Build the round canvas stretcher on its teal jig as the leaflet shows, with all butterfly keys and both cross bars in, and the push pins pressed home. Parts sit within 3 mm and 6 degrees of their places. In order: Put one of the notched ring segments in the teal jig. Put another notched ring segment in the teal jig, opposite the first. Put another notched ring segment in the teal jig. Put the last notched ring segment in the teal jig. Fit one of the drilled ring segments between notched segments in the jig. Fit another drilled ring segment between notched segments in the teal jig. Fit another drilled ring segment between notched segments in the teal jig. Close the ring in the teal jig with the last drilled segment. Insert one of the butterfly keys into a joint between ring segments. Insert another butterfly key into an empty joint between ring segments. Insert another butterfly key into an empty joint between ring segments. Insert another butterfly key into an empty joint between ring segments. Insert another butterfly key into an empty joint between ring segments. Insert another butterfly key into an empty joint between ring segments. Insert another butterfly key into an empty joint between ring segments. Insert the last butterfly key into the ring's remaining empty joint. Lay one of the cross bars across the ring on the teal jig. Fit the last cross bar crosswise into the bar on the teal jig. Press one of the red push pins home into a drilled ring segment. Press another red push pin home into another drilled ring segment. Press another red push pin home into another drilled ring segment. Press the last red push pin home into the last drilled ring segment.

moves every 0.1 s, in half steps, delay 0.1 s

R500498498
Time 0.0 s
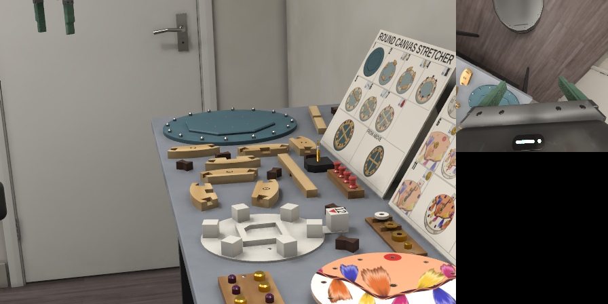C517 R389561729500600500426500567110e344475653

E510502
R498500498 E534507
E567513
E597519
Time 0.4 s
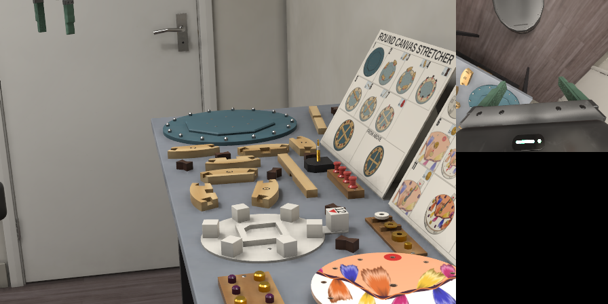C517 R389561729500600500426500567110e344475653

E617522
E620523
E606520
E576515
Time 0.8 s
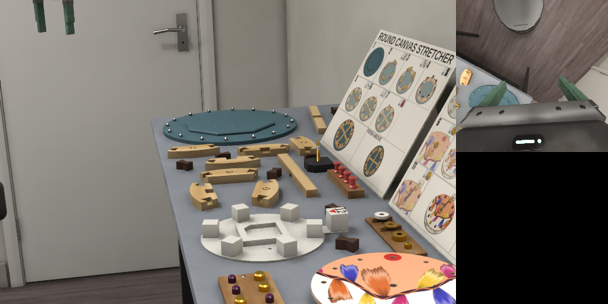C517 R389561729500600500426500567110e344475653

hold
hold
hold
hold
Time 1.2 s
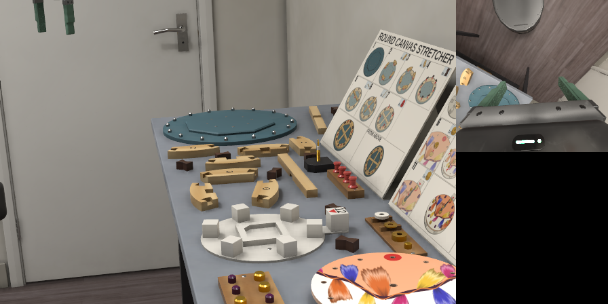C517 R389561729500600500426500567110e344475653

hold
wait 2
B502500498
B509499490
B519498478
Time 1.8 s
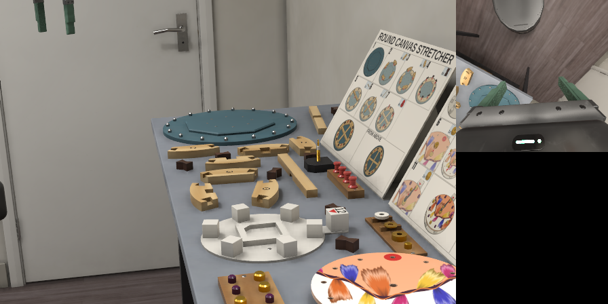C517 R390561729500600500426500568110e344475653

B529497465
B538496454
B546495445
B553493438
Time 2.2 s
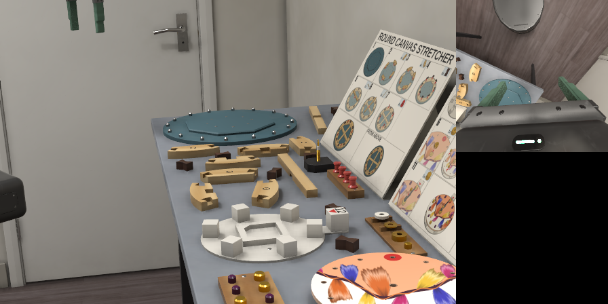C517 R413561729500600500435500576110e356475659

R503500500 B558492431
B561492427
B562491425
B562491426
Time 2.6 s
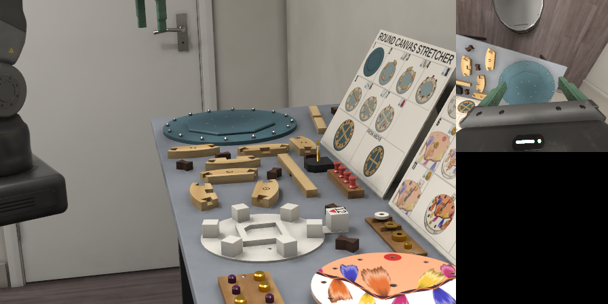C517 R456561724500600500453500588110e384475668

B560492428
B557492432
B551493439
B544495447
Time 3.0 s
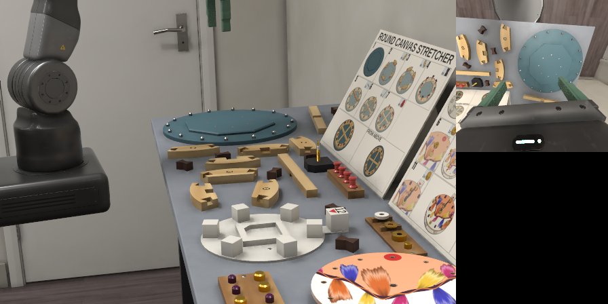C517 R501561708500600500475500597110e421475669

B536496457
B527497468
B516498480
B506500492
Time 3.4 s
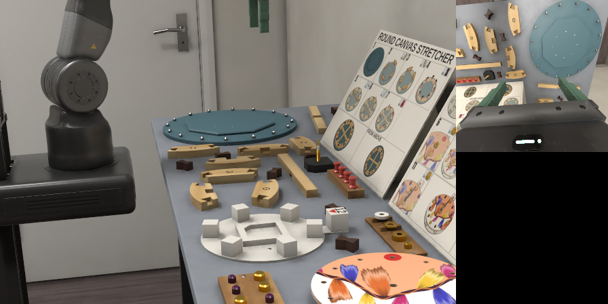C517 R518561697500600500485500599110e434475667

hold
hold
hold
hold
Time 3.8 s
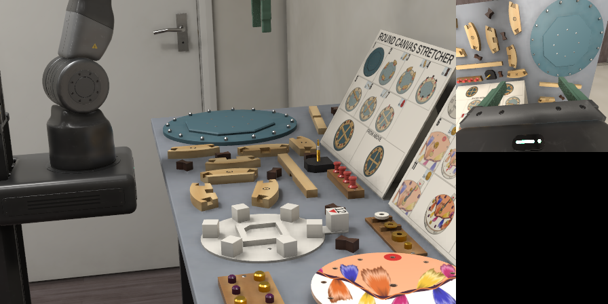C517 R518561697500600500485500599110e435475667

hold
hold
R496516493500500500460
R492536485500500500460
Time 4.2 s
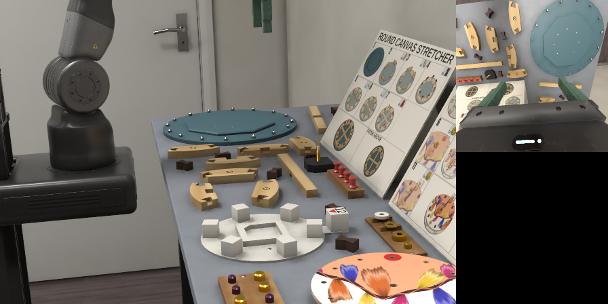C517 R518563696500600500485500599110e435475667

R486558469500500500460
R479572450
R472564431501502498460
R468546419501502498460
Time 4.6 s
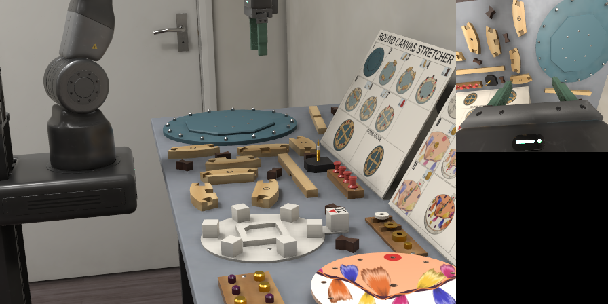C517 R515575688499600500485500599074e436475666

R462524410500500500471
R461510405
R461514405
R461524407498502499500
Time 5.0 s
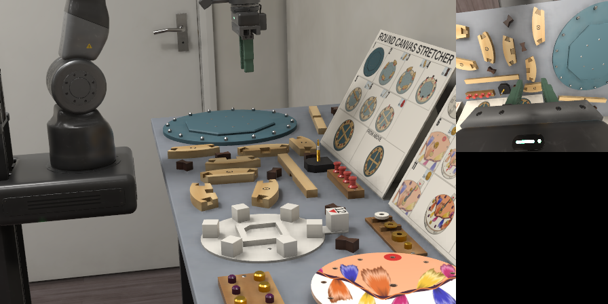C517 R506581666500600501486499599037e428473659

R463538412
R467552421
R474568438
R482582455
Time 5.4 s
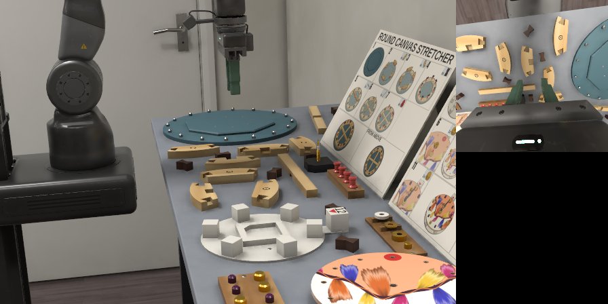C517 R499591650500600501487499599037e427473657

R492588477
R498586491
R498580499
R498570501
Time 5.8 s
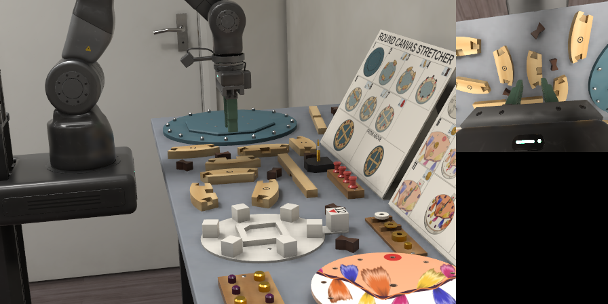C517 R498612645500600500487500599037e447477658

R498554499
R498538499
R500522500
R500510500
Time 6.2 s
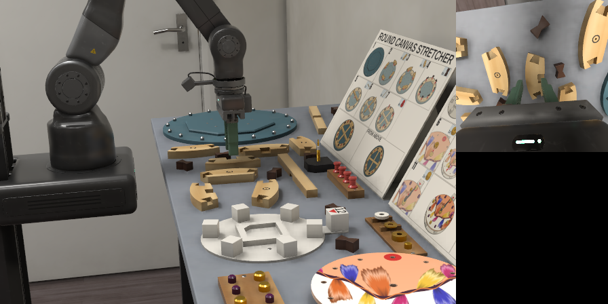C517 R498621645500600500487500599037e455480658

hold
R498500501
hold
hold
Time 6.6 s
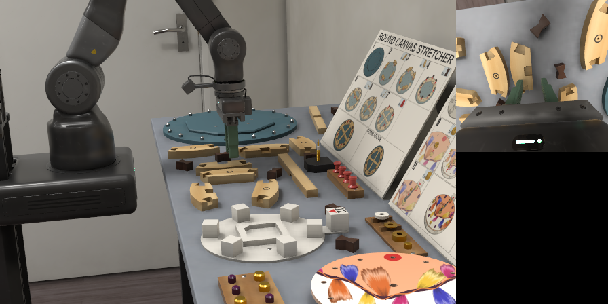C517 R498622645500600500487500599037e457481659

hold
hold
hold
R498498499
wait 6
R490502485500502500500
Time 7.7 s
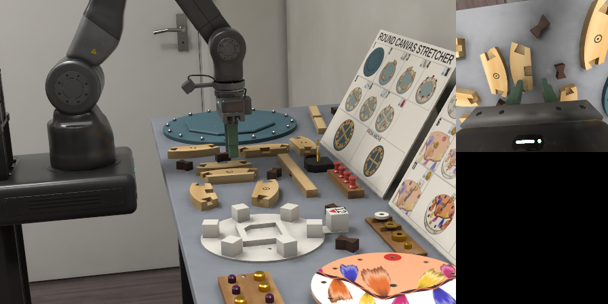C517 R497622645500600500487500599037e457481658

R480506469
R477510466
R479512471500502500500
R488506484
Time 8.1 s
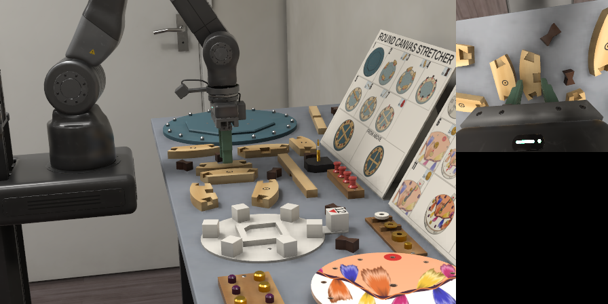C517 R493624639500600500488500599037e458481655

R495500494
hold
hold
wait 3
R498504501
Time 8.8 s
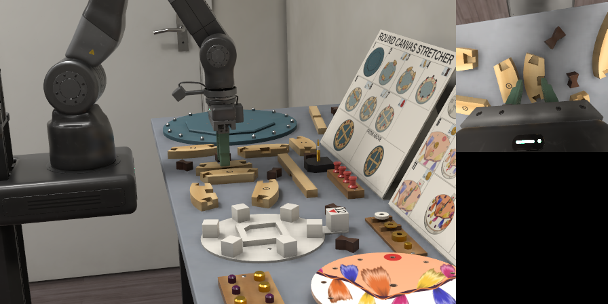C517 R493624638500600500489500599037e458481655

R499510502
R500512500
R500510500
R498508499
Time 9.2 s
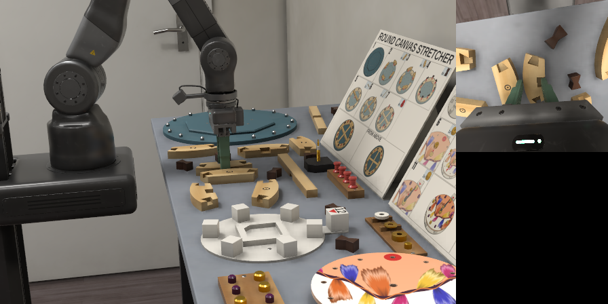C517 R493626638500600500489500599037e460483655

hold
R498502499
R498500501500500500462
hold
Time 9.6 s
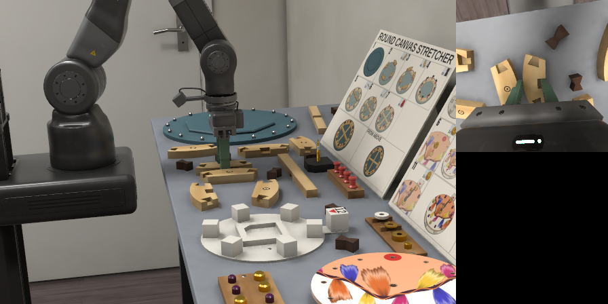C517 R493627638500600500489500599037e461483655

hold
R500500500
hold
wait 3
R498478499
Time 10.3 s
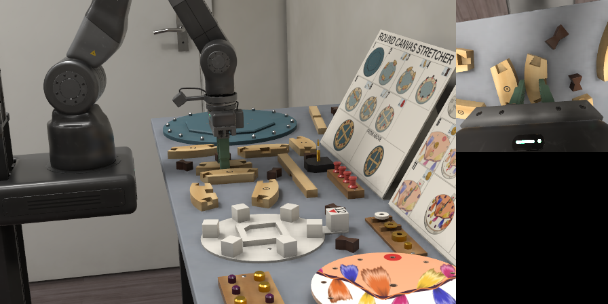C517 R493627638500600500488500599028e461483655

R498454499
R498430506
R501418517
R505440541
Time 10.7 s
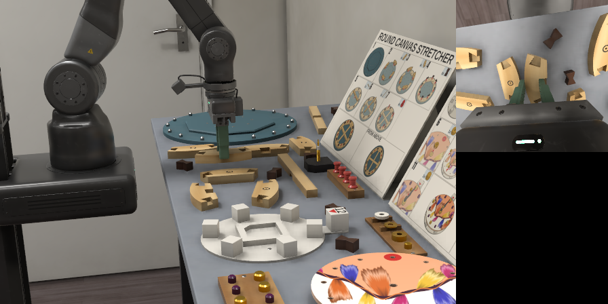C517 R493618638500600500489500599028e451479655

R507474567
R513492591502498501500
R515498605
R516500609502498501500
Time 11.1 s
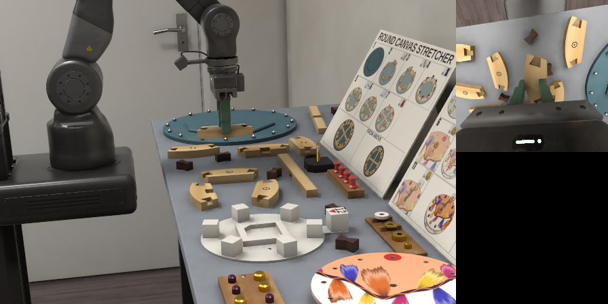C517 R495610652500600500488500599028e441476660

R515500611
R515500611502498499500
R515500611
R514500608502498501500
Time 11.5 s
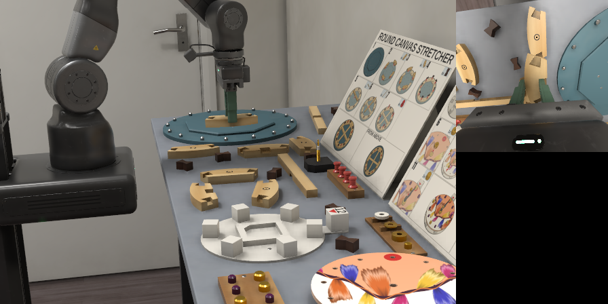C517 R498610676500600500487500599028e443477669

R514504602
R512512581502498501500
R508524557
R504538530
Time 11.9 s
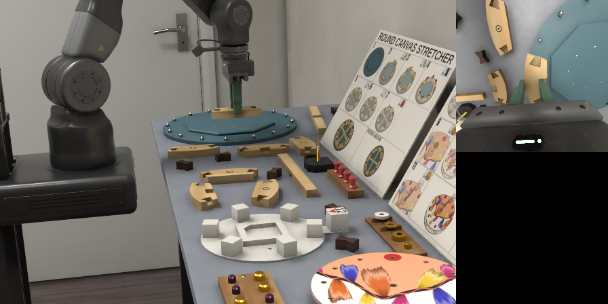C517 R501611698500600500485500599028e446480678

R501544511
R500534500
R499520498
hold
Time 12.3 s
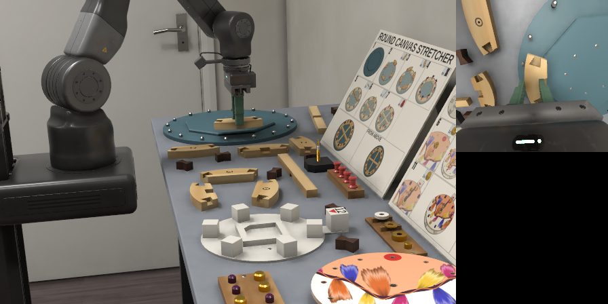C517 R502619702500600500485500599028e453484685

R498502499
hold
hold
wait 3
R499504496
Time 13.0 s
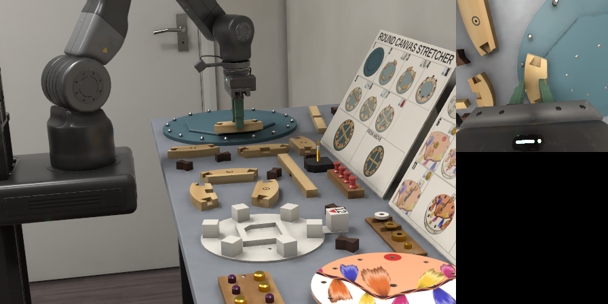C517 R502620702500600500485500599028e454484685

R499510496
R499510496
R499508498
R499508498
